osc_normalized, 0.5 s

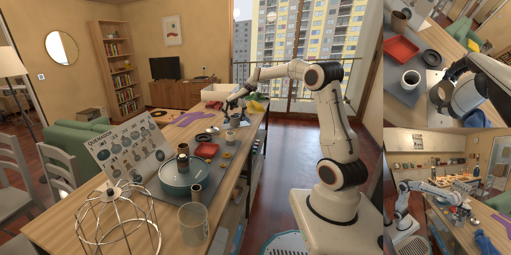R 426 -510 972, 0 1 -100, 99 -17 0, 58, tips 21 25 177, 34 104 178, 9 105 177, -14 61 79, -31 59 72. Camera 456 656 1426, 20 -89 -40, -98 -18 -8

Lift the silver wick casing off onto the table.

[-0.158, -0.301, -0.506, 0.003, -0.007, -0.161, 0.37, 0.007, 0.005, 0.000, 0.000, 0.000, 0.000, 0.000, 0.000, 0.000, 0.000, 0.000, 0.000, 0.000, 0.000, 0.000]
